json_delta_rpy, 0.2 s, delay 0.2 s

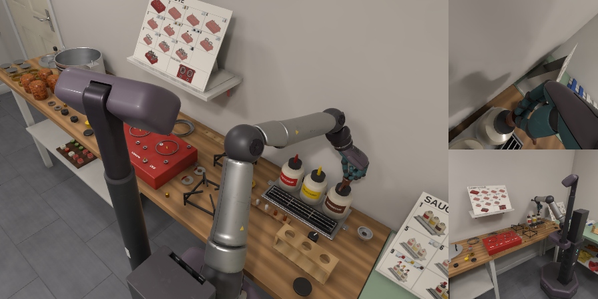R 628 -100 204, 1 0 -100, 32 -95 0, 0, tips 15 39 124, 23 53 125, 6 55 125, -10 40 66, -21 39 60. Base. Camera -252 -216 942, 61 46 -65, 64 -77 5

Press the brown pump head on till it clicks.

{"arm": {"position": {"x": 0.6, "y": -0.3, "z": 1.4}, "grip": 0.09, "index": {"index_x": 0.5, "index_y": -1.0, "index_z": -0.5}}}
